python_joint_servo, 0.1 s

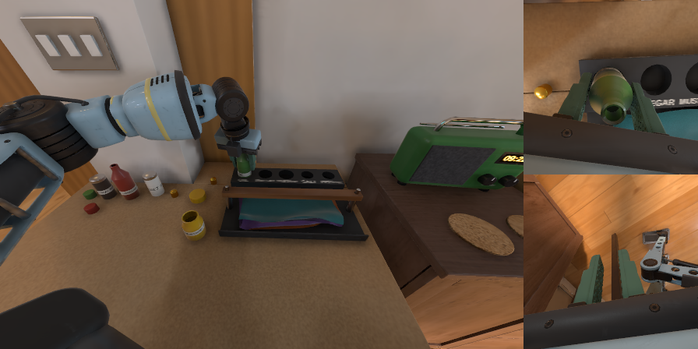R joints 141 111 -82 144 -76 105 -56, 268 -429 62, 1 0 -100, -100 -1 -1, 20. L joints 139 42 -94 90 86 -85 53, 640 247 68, 25 3 -97, 8 -100 0, 45. Torso joints 221. Base. Head 22 38. Camera 250 32 372, 73 29 -62, 37 -93 0
right.servo_j([2.454, 1.933, -1.426, 2.513, -1.331, 1.829, -0.971])
right.gripper.move(0.020)
left.servo_j([2.421, 0.727, -1.632, 1.572, 1.500, -1.482, 0.933])
left.gripper.move(0.045)
torso.move(0.221)
base.move(0.000, 0.000, 0.000)
head.move(0.382, 0.663)

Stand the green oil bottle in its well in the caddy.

left.gripper.move(0.056)
